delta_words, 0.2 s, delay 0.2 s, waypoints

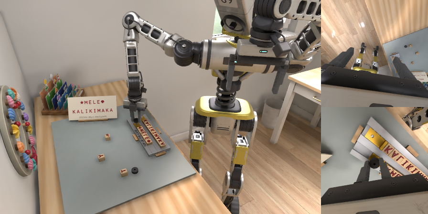R -123 703 969, 0 100 0, 97 0 -23, 26. L 248 291 552, 0 100 0, -99 0 16, 110. Base. Camera 766, 0 54 84, 100 0 0

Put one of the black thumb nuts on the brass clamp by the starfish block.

R down 7 cw 1 close 26 L right 0 B500500500
